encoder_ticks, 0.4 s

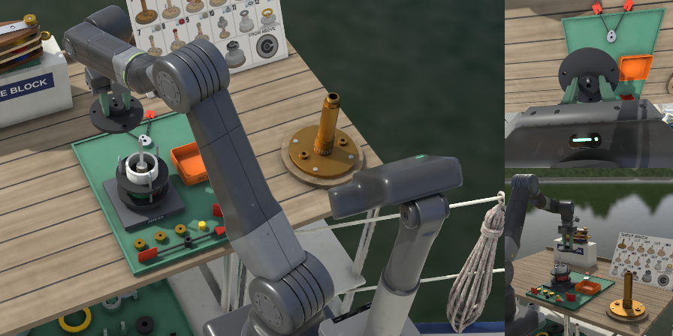R joints -16 48 58 0 74 16, 674 105 234, -1 0 -100, 0 -100 0, 37. Torso joints 522. Base. Camera -602 515 1580, 56 -34 -76, -46 -89 6
1870,2594,2709,2049,2891,2226,37,522,0,0,2048

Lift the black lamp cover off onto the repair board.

1874,2733,2628,2048,2828,2220,0,522,0,0,2048
